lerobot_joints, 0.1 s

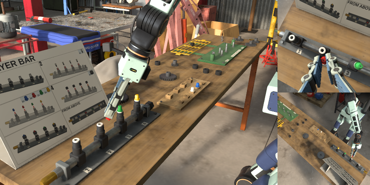R joints -4 43 44 112 -76 27 -116, 478 355 142, 33 26 -91, 61 -80 -1, 12. Torso joints 380. Base. Camera 15 924 528, 49 -77 -41, -84 -54 1
{"j1.pos": -3.9, "j2.pos": 42.6, "j3.pos": 43.9, "j4.pos": 111.8, "j5.pos": -75.8, "j6.pos": 26.6, "j7.pos": -116.5, "grip.pos": 9, "t1.pos": 380.2, "forward.pos": 0.0, "left.pos": 0.0, "turn_left.pos": 0.0}

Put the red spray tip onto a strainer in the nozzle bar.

{"j1.pos": -4.4, "j2.pos": 42.6, "j3.pos": 43.4, "j4.pos": 111.8, "j5.pos": -76.6, "j6.pos": 26.3, "j7.pos": -115.7, "grip.pos": 0, "t1.pos": 380.2, "forward.pos": 0.1, "left.pos": -0.1, "turn_left.pos": 0.0}
